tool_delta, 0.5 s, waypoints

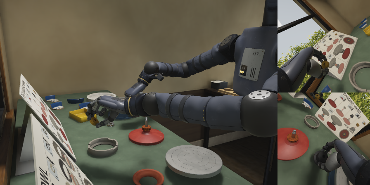R -22 351 1042, -1 100 0, -86 -1 -52, 36, tips 15 21 124, 24 73 125, 6 72 126, -10 42 56, -22 41 51. L -150 282 733, -66 74 9, 69 65 -32, 22, tips 14 -27 124, 24 -64 125, 6 -64 125, -10 -43 56, -22 -42 51. Base. Camera 434, 0 24 97, 100 0 0

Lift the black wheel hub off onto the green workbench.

R491496558501501504485t502522495i499490498m500489497r500500500l500500500 L500500499500500500485t501483495i499511497m500506498r500500500l501501501 B500500500
